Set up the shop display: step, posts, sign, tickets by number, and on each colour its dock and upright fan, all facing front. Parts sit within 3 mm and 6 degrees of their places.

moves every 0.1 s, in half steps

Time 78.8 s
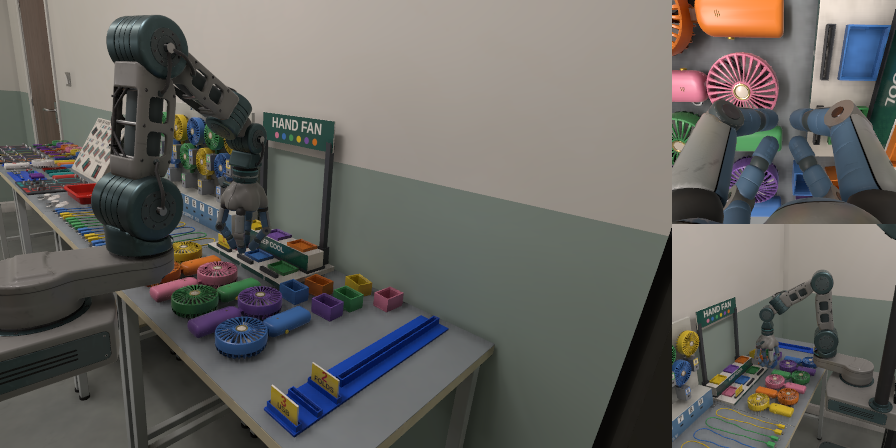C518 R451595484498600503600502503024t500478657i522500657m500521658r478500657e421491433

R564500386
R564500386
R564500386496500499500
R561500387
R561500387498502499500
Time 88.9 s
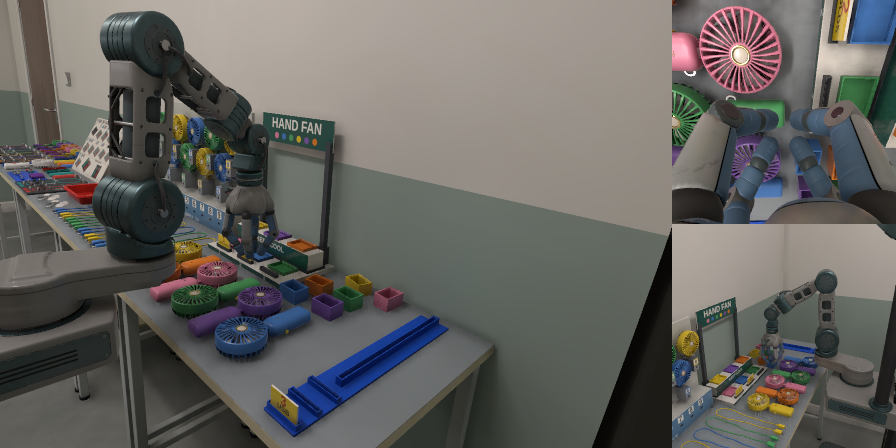C518 R457596475504600500600496503024t500479657i521500657m500522657r478500657e421491425

R539500376
R540500377499500502500
R539502379
R539502379499502502500
R537500377499502502500
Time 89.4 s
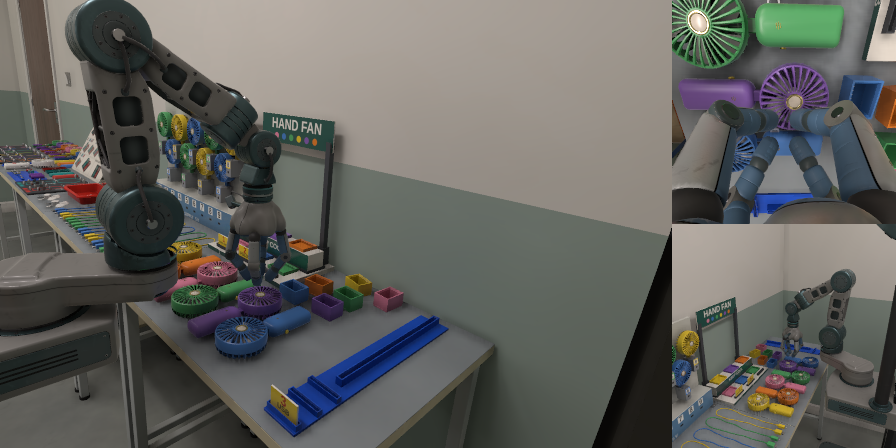C518 R468596442503600501600497503024t500479657i521500657m500522657r478500657e418491405

R539500379499500502500
R539500379499500502500
R539500379
R539500379
R540500377499500502500
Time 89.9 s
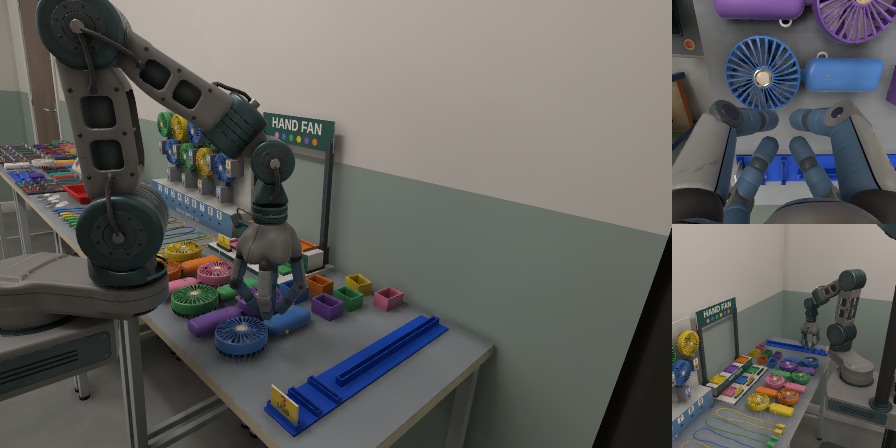C518 R478596410501600501600499502024t500479657i521500657m500522657r478500657e419491394

R540500377e529498456
R539500379
R537502385
R534506393
R525518420
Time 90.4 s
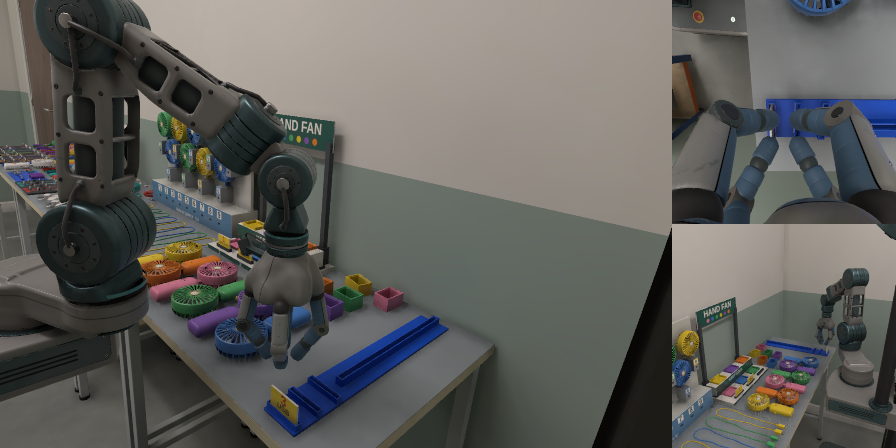C518 R488596378500600501600500503024t500479657i521500657m500522657r478500657e428491383

R513534456
R506534487
R501518498
R500504500500502500500
hold
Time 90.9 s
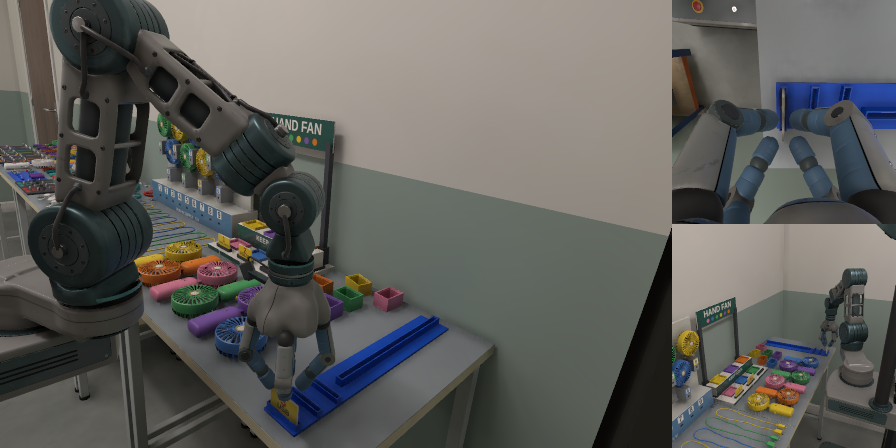C518 R490602372500600500600500502024t500479657i521500657m500522657r478500657e434492380

hold
R499520502
R497540500499500502500
R499544502
R499534502
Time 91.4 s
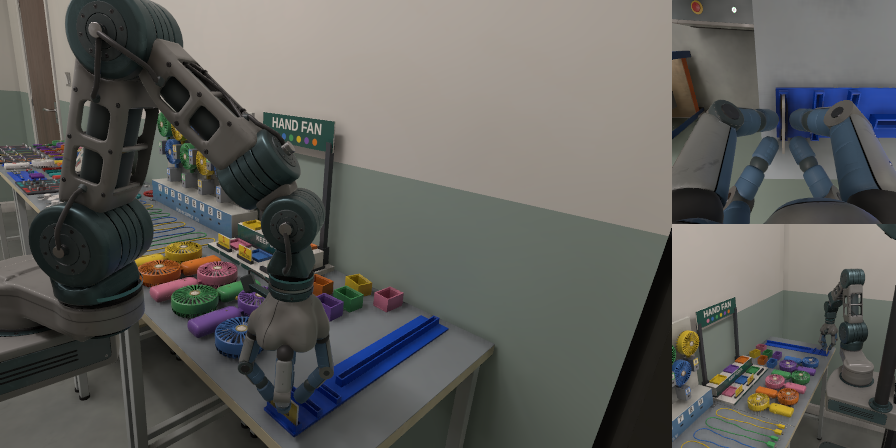C518 R490609372499600500600501502024t500479657i521500657m500522657r478500657e439493380

R497518500
hold
hold
hold
Rt500503500i496500500m500496500r504500500
hold
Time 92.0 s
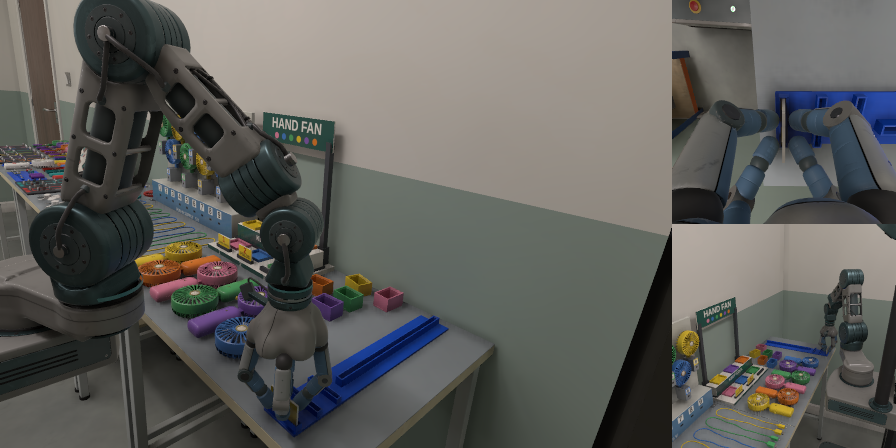C518 R489611372500600500600500502020t500480657i520500657m500520657r480500657e440494380

Rt500503500i496500500m500496500
Rt500504500i496500500m500496500r504500500
Ri496500500m500496500r504500500
Rt500504500i496500500m500496500r504500500
Rt500504500i496500500m500495500r504500500
Ri495500500m500495500r504500500
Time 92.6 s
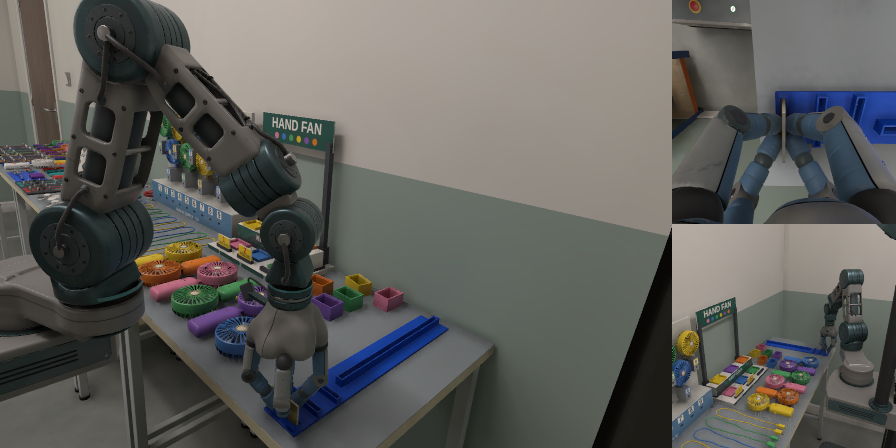C518 R489611372500600500600500502009t500486657i514500658m500514658r485500657e440493380

Rt500503498i494500497m500494497r506500497
Rt500511493i481500488m500481488r519500488
Rt500520487i469500477m500470477r530500478
Rt500521486i468500475m500468475r532500476
Rt500520487i469500476m500469476r530500477
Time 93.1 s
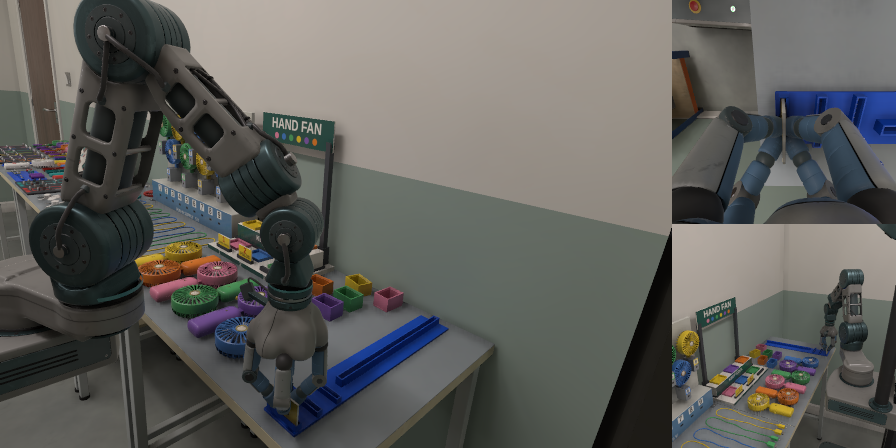C518 R489611372500600500600500502003t500489655i511500656m500511656r489500656e440494380

Rt500519488r530500478
R500484503
R501456506
R494446532
R484460575
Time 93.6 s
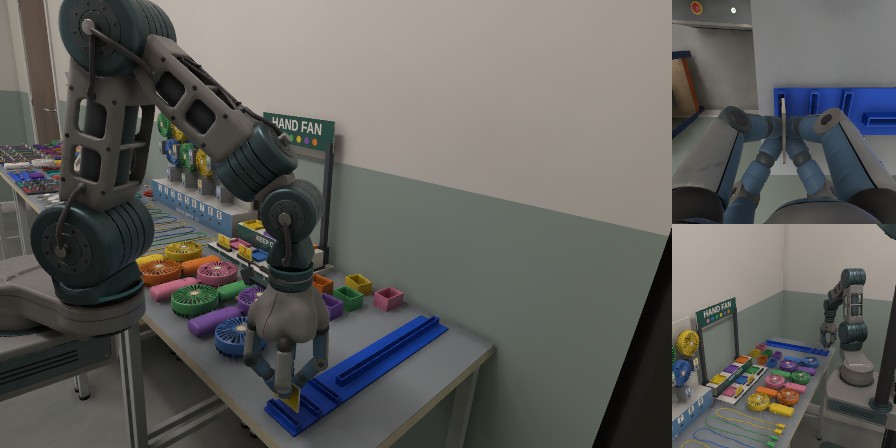C518 R489604375500600500600500502003t500489655i511500656m500511656r489500656e434492382

R477478609
R476486623
R473490626500500500500
R474492627
R474492627e489500541
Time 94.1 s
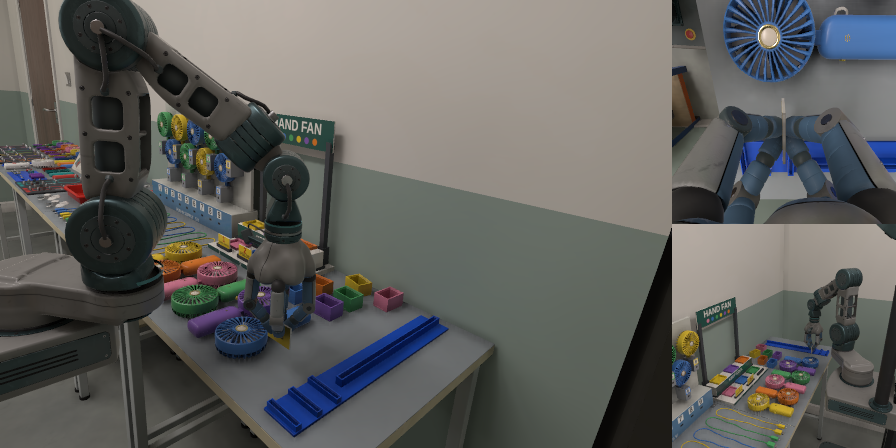C518 R482600407500600499600500502003t500489655i511500656m500511656r489500656e426491395

R474492627
R473492626
R474492627
R474492627
R474492627
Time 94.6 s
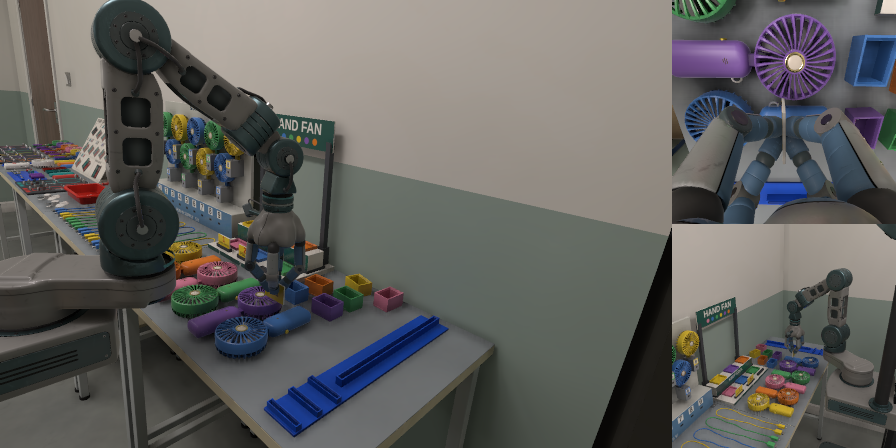C518 R476597441500600499600500502003t500489655i510500656m500511656r489500655e426491409

R474494627
R474496624
R474498624
R474498627
R475504620
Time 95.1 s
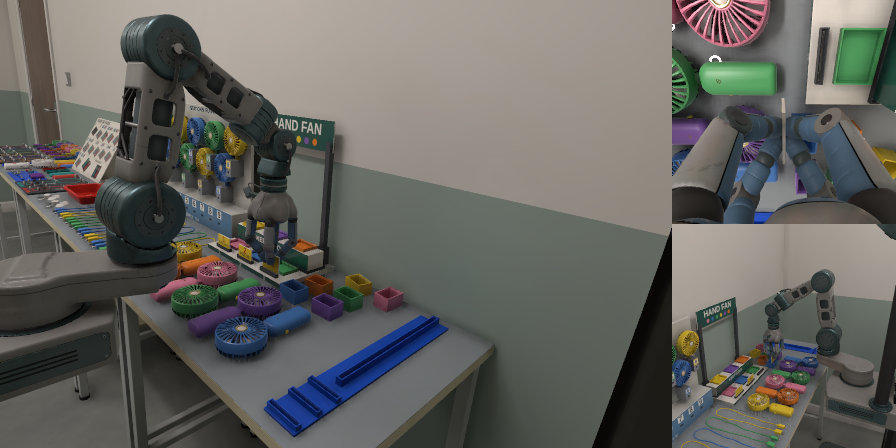C518 R469596475500600499600500502003t500489655i510500656m500511656r489500655e429492429

R478514607
R484526578
R492538540
R498534512
R500518500
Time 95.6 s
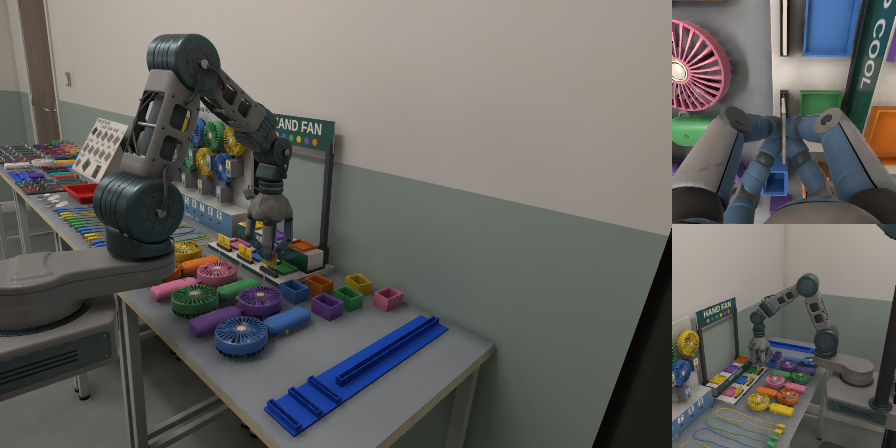C518 R465603492500600499600500502003t500489655i510500656m500511656r489500655e432496444

R501504498
hold
hold
hold
R498508499503502500500
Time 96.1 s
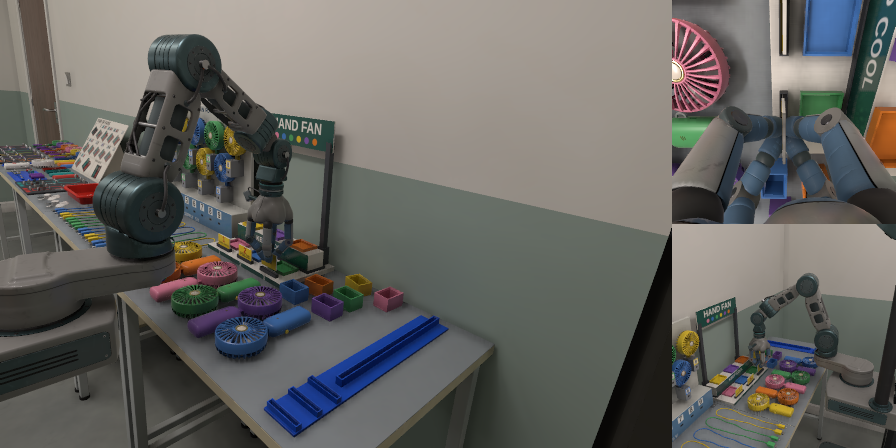C518 R465604492500600500600500502003t500489655i510500656m500511656r489500655e432496444

R500516497504502498500
R501516498504502498500
R500514500
R500514500
R500514500
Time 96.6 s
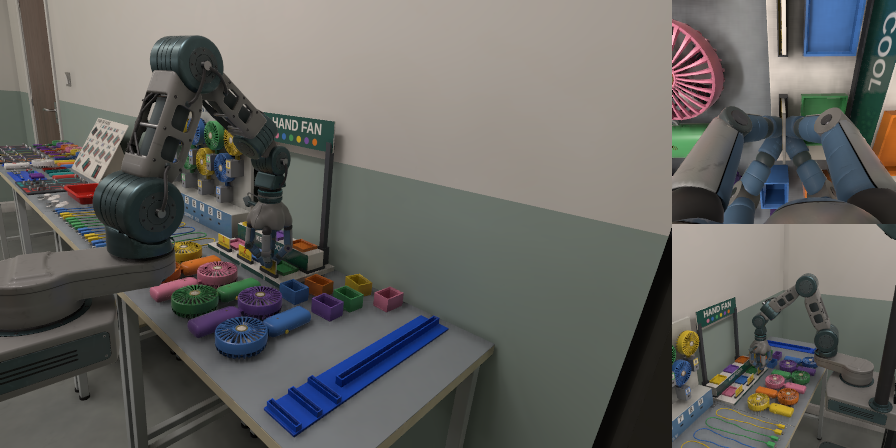C518 R465608492501600502600499500003t500489655i510500656m500511656r489500655e433496445

hold
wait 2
Rt500510495i483500490m500483490r516500491
Rt500500501i501500500m500501500r500500501
Rt500498500i502500500m500502500r498500500
Rt500496500i504500500m500504500r496500500
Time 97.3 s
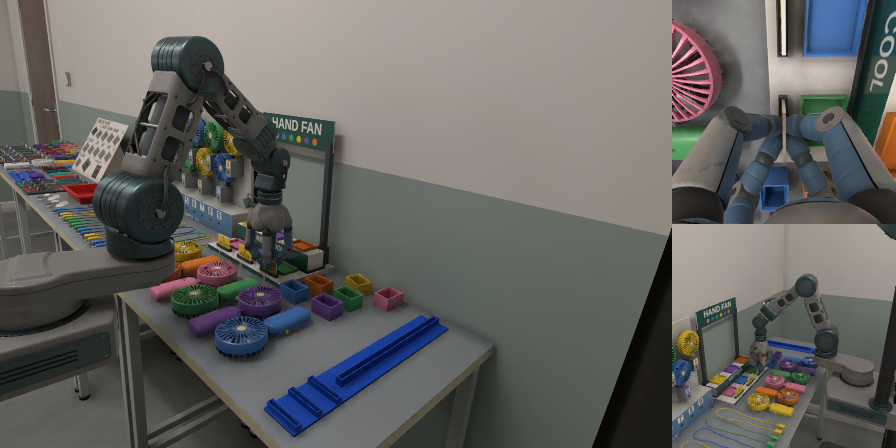C518 R465609492501600503600499500008t500487656i513500657m500513657r487500656e433496445

Rt500492500i508500500m500509500r492500500
Rt500490501i510500500m500510500r490500500
Rr492500501
R500500500t500497501i504500501m500503501r496500501
R500492500i501500501r499500501
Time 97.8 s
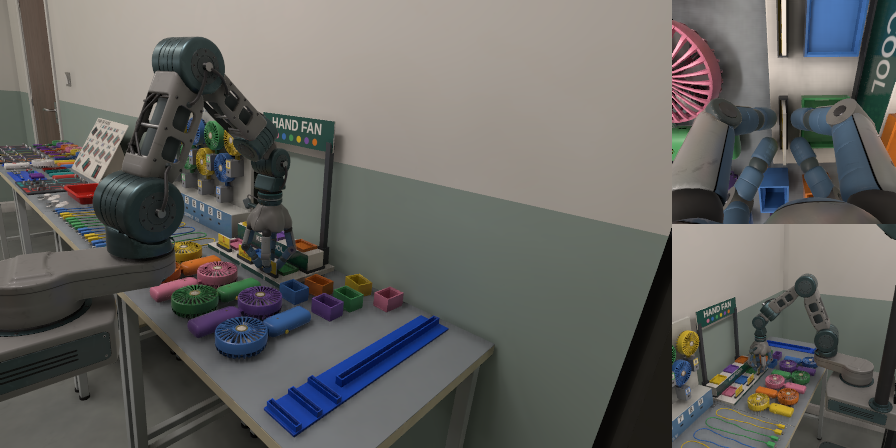C518 R465609491501600502600499500028t500477657i523500657m500523657r477500657e433497445

R500476500
R500468500
R500470500
R500480500
R500490500
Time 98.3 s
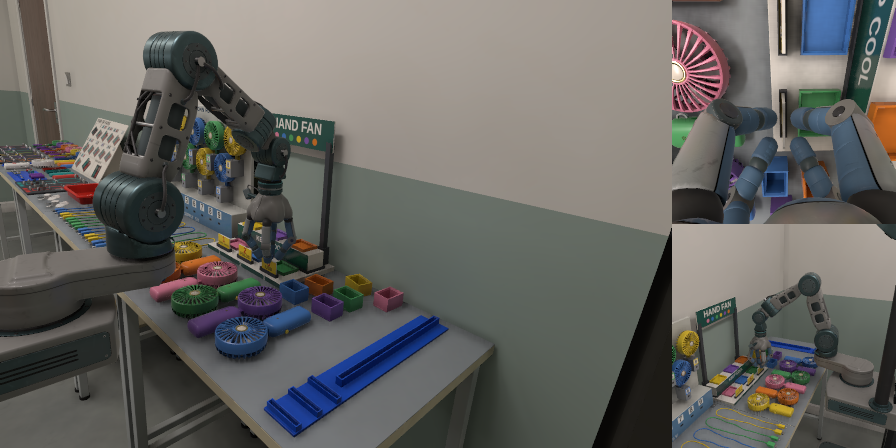C518 R465602491501600503600499500027t500477657i523500658m500523658r477500658e431495442

hold
hold
hold
R512494486510500488500t500494500i506500500m500506500r494500500
R524486471523500475500t500482500i518500500m500518500r482500500
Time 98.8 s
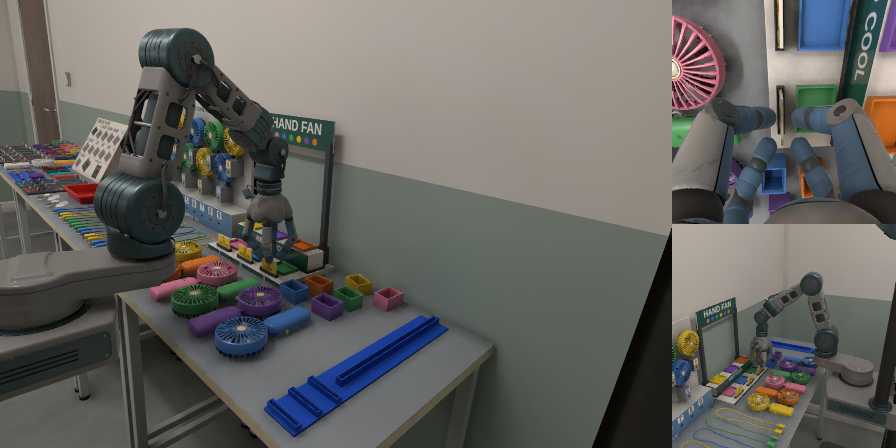C518 R467602490507599508600493500034t500473657i526500658m500526658r474500658e430494440

R534478453536500463500t500471500i529500500m500529500r471500500e462478395
R539476447540500458500t500472500i529500500m500529500r471500500
R534480456533502467500
R523488472521502478500e491498443
R518494484516500484500e518500447
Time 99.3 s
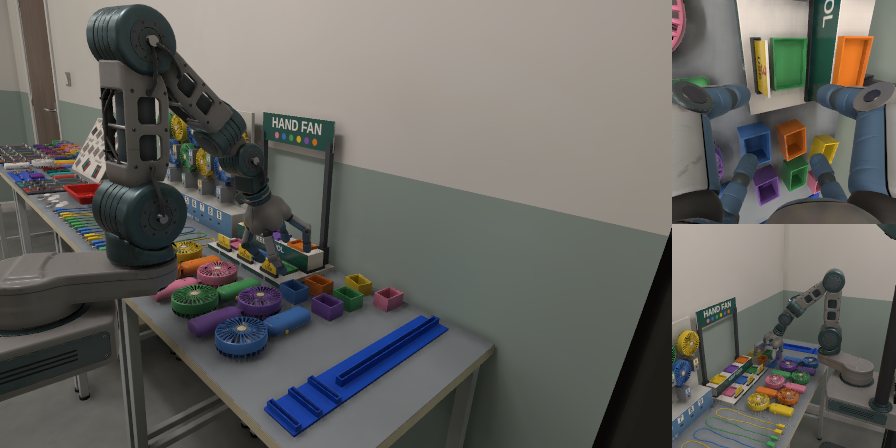C518 R476597481534588534594466494096t500442657i557500658m500557658r442500658e422491417

R515494482514500486500e526500447
R514492480514500486500e521500453
R511492483514500486500e515500460
R515492482517500483500e511502465
R526490469525500474500e508506462
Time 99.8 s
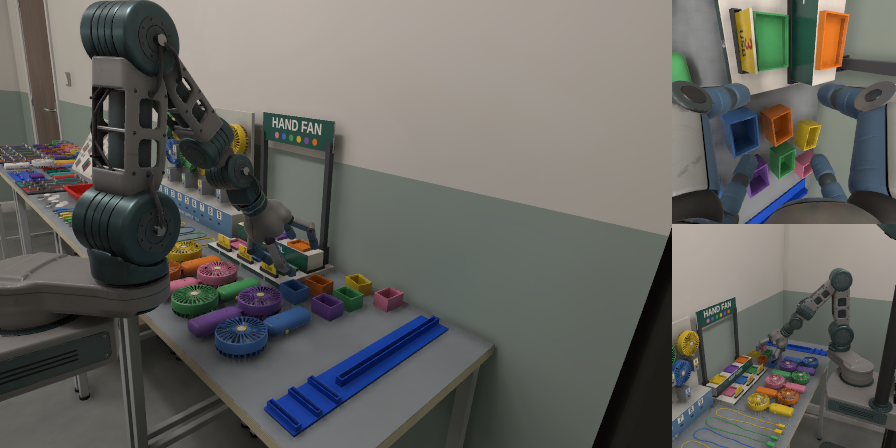C518 R481594476547576546588454487097t500442657i558500658m500558658r442500658e427491405

R531490460531500469500e506512468
R523508467527500473500e509518502
R513530482516500484500e510524535
R505530497506498492500e511520533
R503514497e506512515
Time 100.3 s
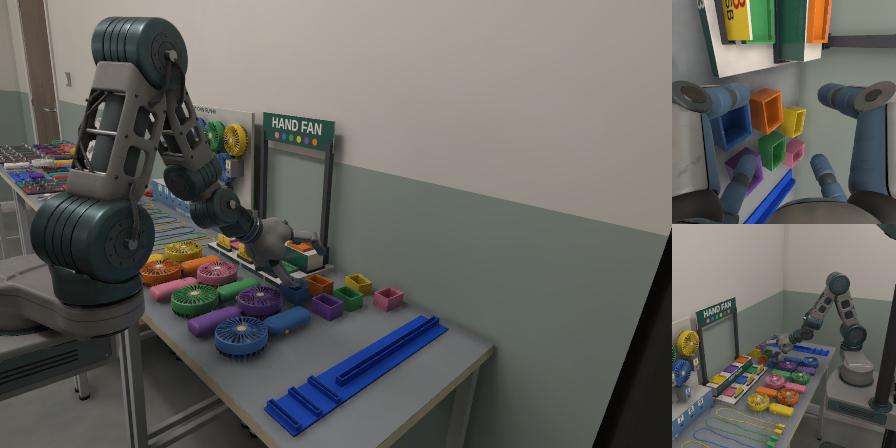C518 R485597470558558557579442479097t500442657i558500658m500558658r442500658e430495406

hold
hold
R499520502
R500540500e510524532
R500544500e507534529
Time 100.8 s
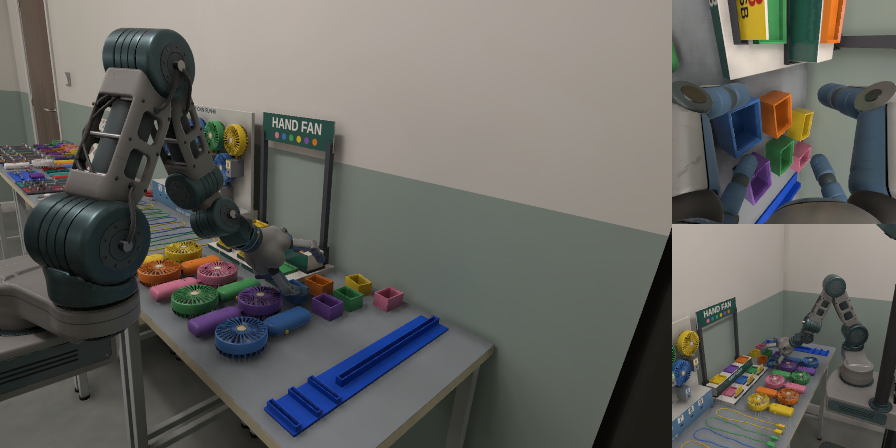C518 R485603470558559557579442479097t500442657i558500658m500558658r442500658e431498410

R498534499e503528515
R500518500
hold
R500500500
hold
Rt500506500i494500500m500494500r506500500
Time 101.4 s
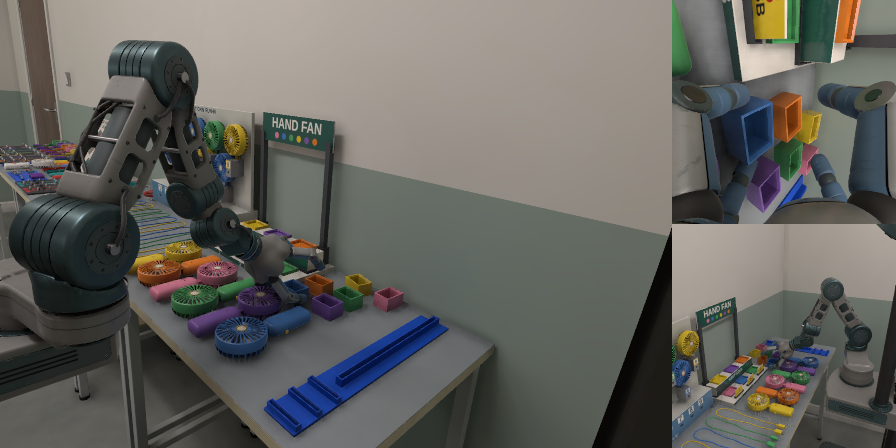C518 R485606470558559557579442479097t500442657i558500658m500558658r442500658e432502412

Rt500501500i498500500m500498500r502500500
Rt500505500i492500499m500492499r508500499
Rt500505500i495500500m500495500r505500500
Ri495500500m500495500r505500500
Rt500499500i495500500m500495500r499500500
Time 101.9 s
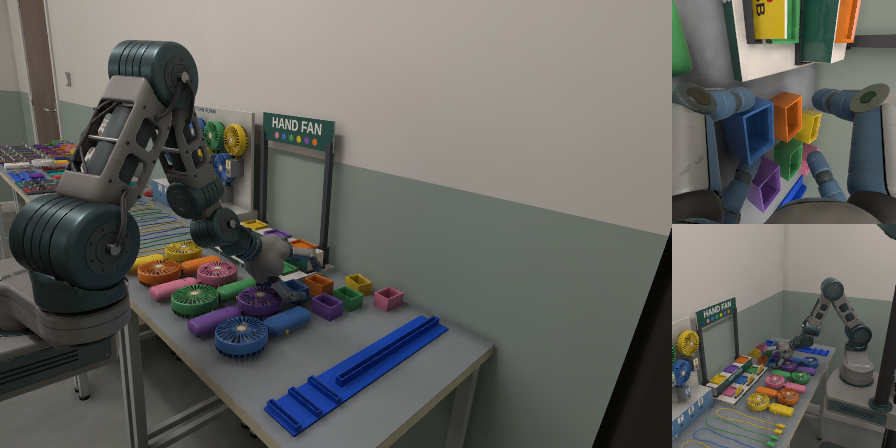C518 R485606470558559557579442479084t500448658i551500657m500550658r448500658e432502412

Rt500503499i495500499m500495499r507500499
Rt500508499i489500498m500489498r513500498
Rt500512498i486500497m500486497r518500497
Rr516500497
R499496502i494500499
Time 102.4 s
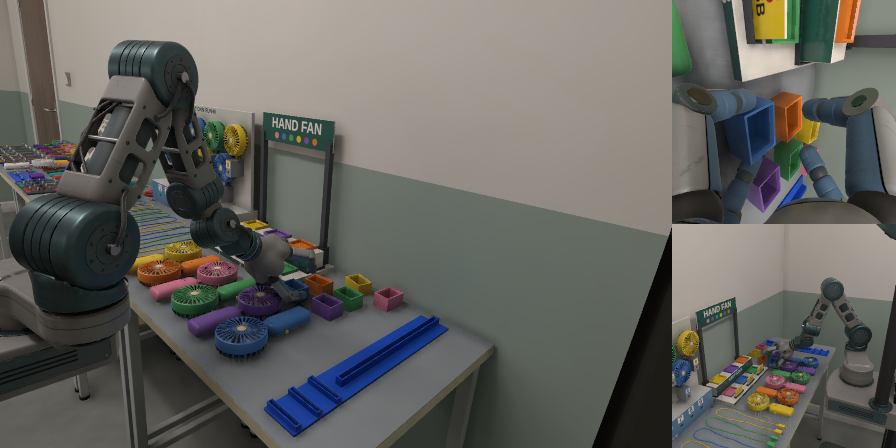C518 R485606470558559557579442479068t500449657i536500655m500536655r450500657e432502412

R497472503m500498500
R495444509t500509499i501500500m500501500r514500497
R482428531t500507499i503500501m500503501r512500498
R466426560t500506499i505500501m500505501r510500498
R451434584
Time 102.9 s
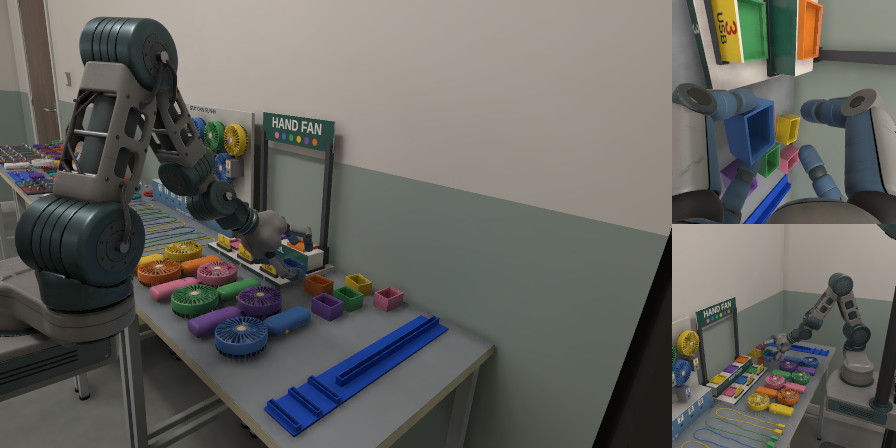C518 R481593477557559557579442480069t500449657i537500655m500537655r450500657e426496404

R443446596t500508499i501500500m500501500r512500498
R438468605t500509499i497500499m500497499r515500497e477510546
R436488608500498500500i496500499m500496499
R434506607
R437518606
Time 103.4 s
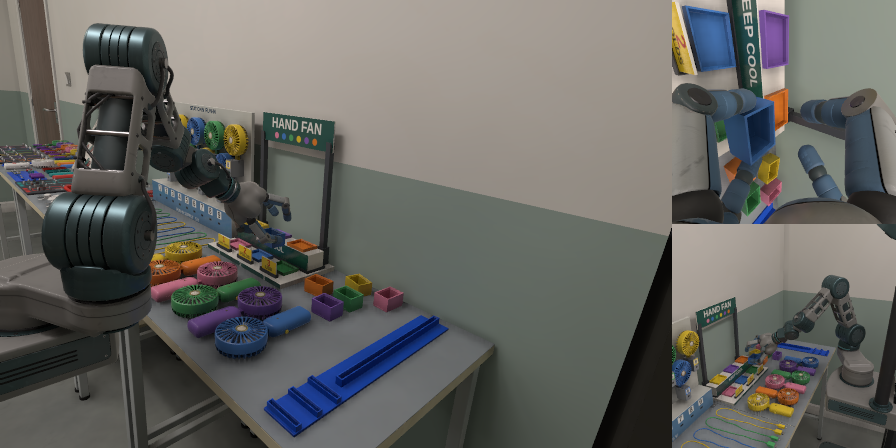C518 R465586504557559557580443480067t500449657i536500655m500535655r450500657e420498418

R445532594
R454542574i501500500m500501500r513500497
R474548543t500508499i502500501m500502501
R490544518t500507499i503500501m500503501r512500498
R499526502
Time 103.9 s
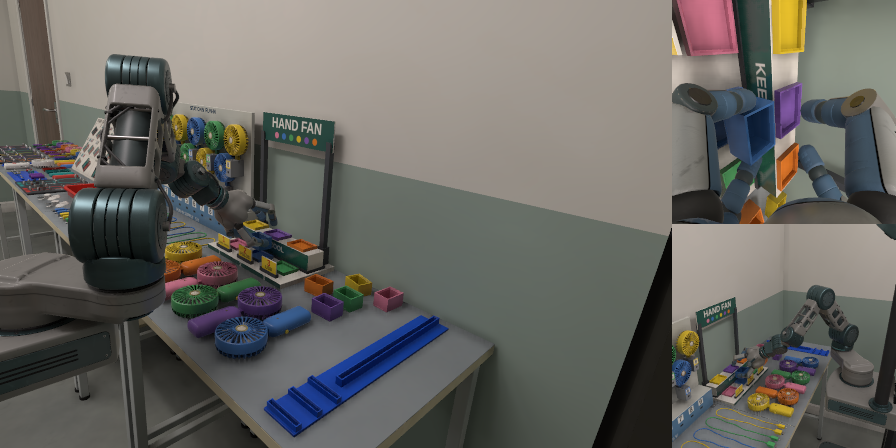C518 R455596520557559557579442480068t500449657i537500655m500536655r450500657e415507437

R498510499i501500500m500501500
Rt500508498i499500499m500499499r514500497
hold
R501500498t500509498i497500499m500498499r515500497
R501508498503500500500
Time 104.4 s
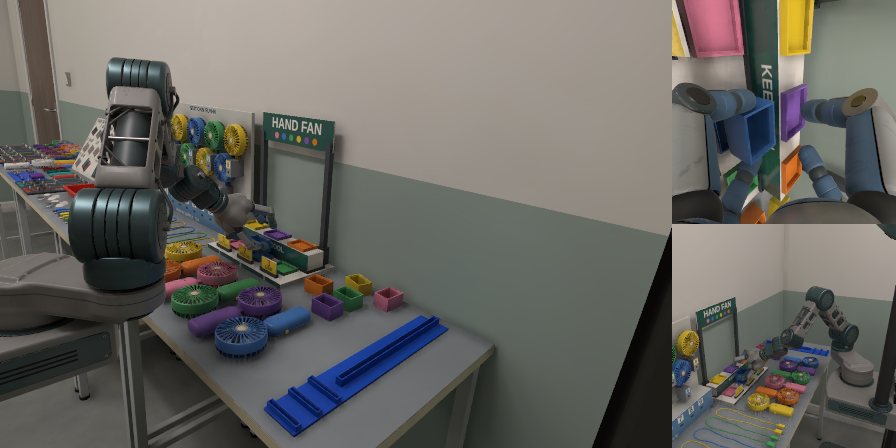C518 R455598520557559558579443480068t500449657i536500655m500536655r450500657e415508438

R500518497504500498500t500509499
R500520497503500497500m500499500
R500516500
R502516501
R502514501
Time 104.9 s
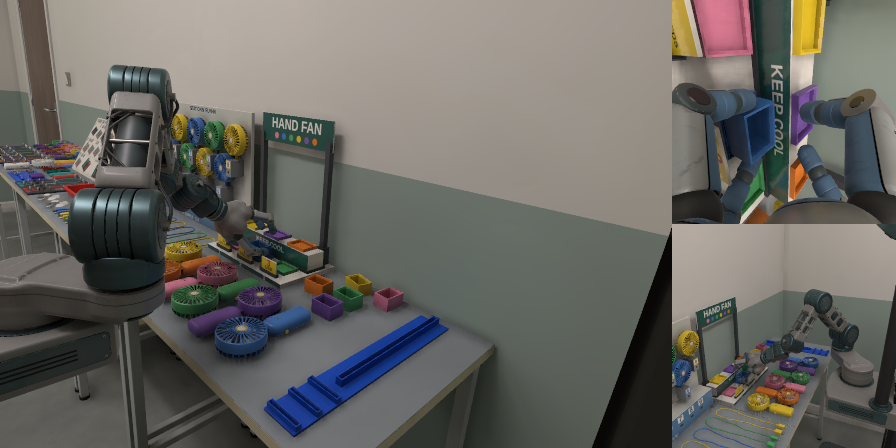C518 R455602520558557559579442479067t500449657i535500654m500535654r451500657e414511441

hold
R500502500
hold
Ri501500500m500501500r514500497
Rt500507499r510500498
Rt500502500i501500500m500501500r504500500
Rt500499500r499500500
Rt500497500i503500500m500503500r497500500
Rt500495500i505500500m500505500r495500500
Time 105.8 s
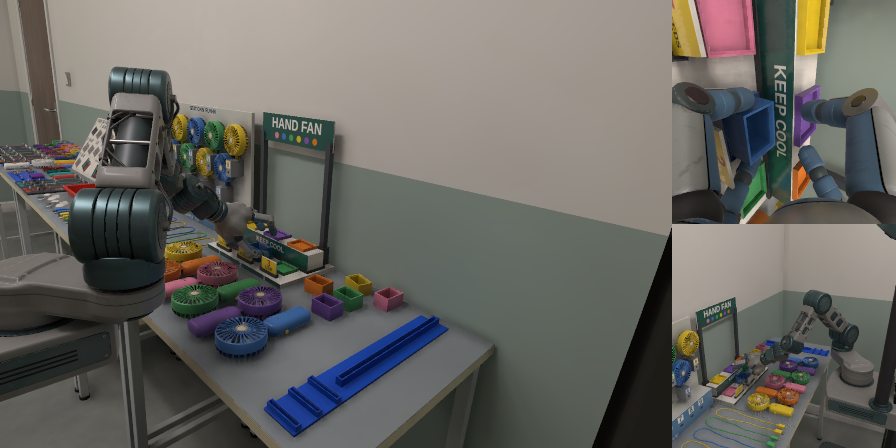C518 R455603520558557559579442479072t500446657i537500654m500537654r448500657e414511441

Rt500490500i518500502m500518502r490500500
Rt500491500i519500502m500518502r490500500
Rt500498500i515500502m500515502r496500500
Rt500503500i508500501m500508501r501500500
Ri504500501m500504501
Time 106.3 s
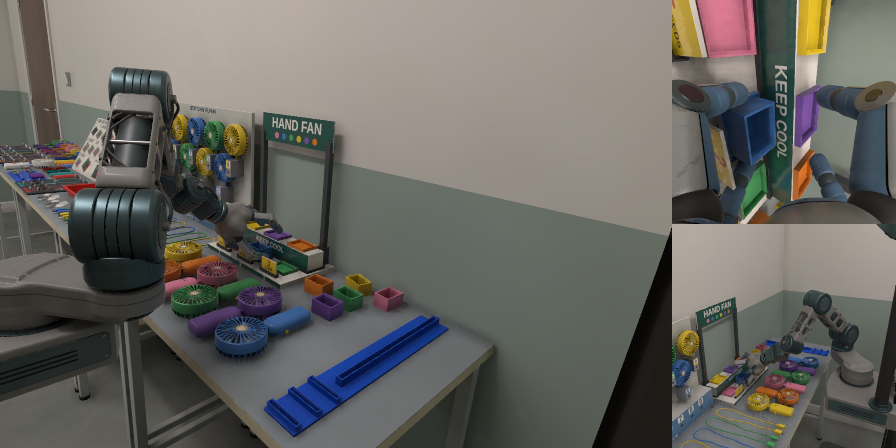C518 R455603520558557559579442479097t500440657i557500657m500556657r440500657e414511441

R500496500
R500480500
R500462500m500501500
R500458500
R500466500
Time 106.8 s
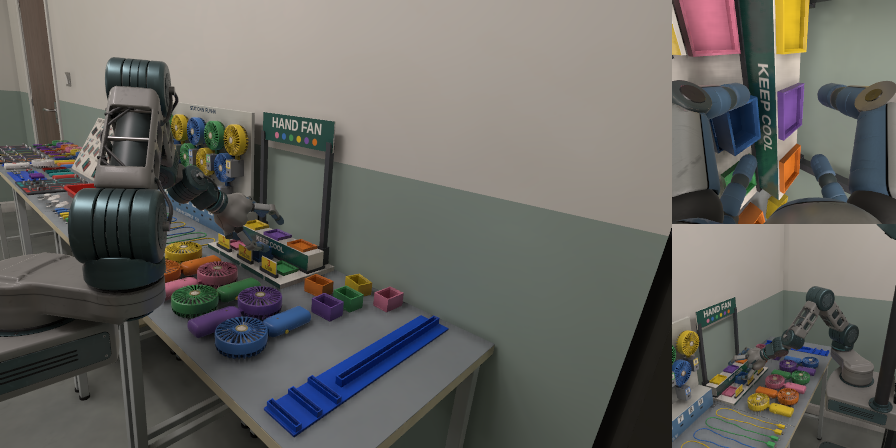C518 R455596520558557559579442479098t500441657i558500658m500558657r441500657e415508438

R500482500
hold
hold
R524498484498504509500t500506500i494500500m500494500r506500500
R548496464497508519500t500512500i488500500m500488500r512500500
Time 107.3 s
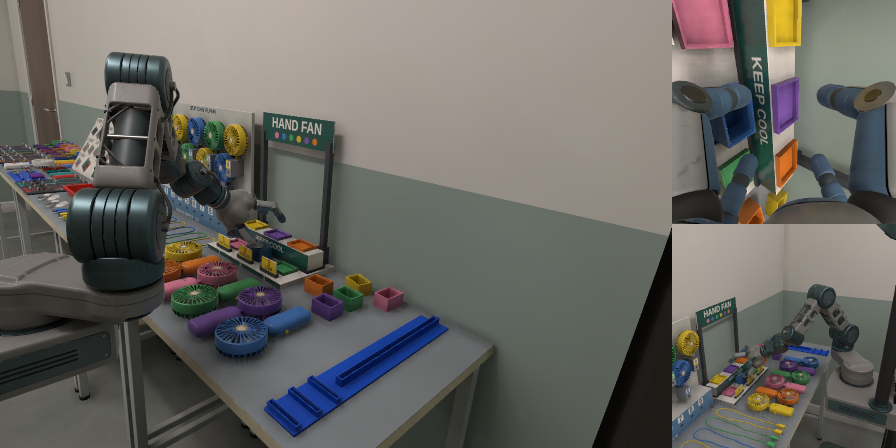C518 R458594518556560557581445478092t500445657i555500658m500556657r444500657e416506435

R572496445496514530500t500512500i488500500m500488500r512500500
R585498436492518535500t500512500i488500500m500488500r512500500
R596498429489520538500t500511500i488500500m500488500r512500500
R600500427488522539500t500511500i487500500m500488500r512500500
R601502426488522539500t500511500i487500500m500488500r512500500
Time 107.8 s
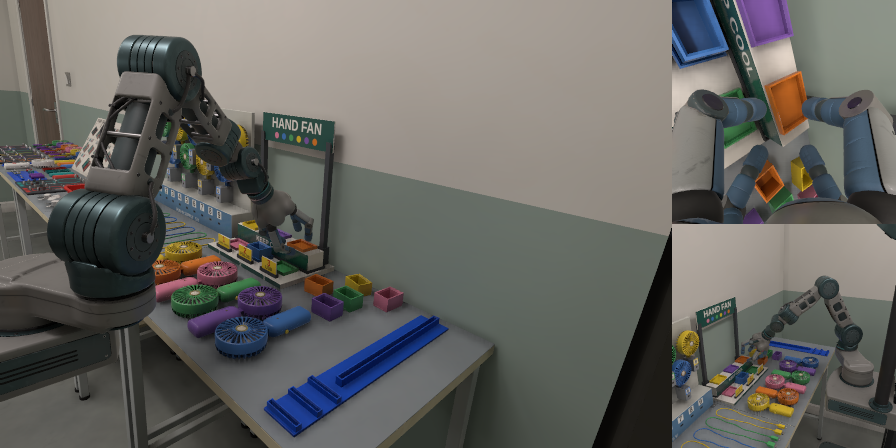C518 R482595500542580542589471466054t500464657i536500658m500537658r463500657e431500420

R601502426486524538500t500501500i497500499m500497499r503500499
R601502426486526535500t500505498i492500497m500492497r508500497e559518479
R601504426485526534500t500501500i498500500m500498500r502500500
R601506426483528533500t500505499i492500498m500493498r507500498
R602508428482528531500t500507498i489500496m500490497r510500497
